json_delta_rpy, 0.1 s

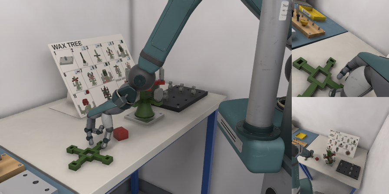R 140 545 824, -21 12 -97, 48 88 0, 16, tips 15 25 125, 16 68 126, 6 44 74. Base. Camera -572 439 1220, 94 -5 -34, -5 -100 1

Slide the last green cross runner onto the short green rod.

{"arm": {"position": {"x": -0.2, "y": -0.6, "z": -1.9}}}
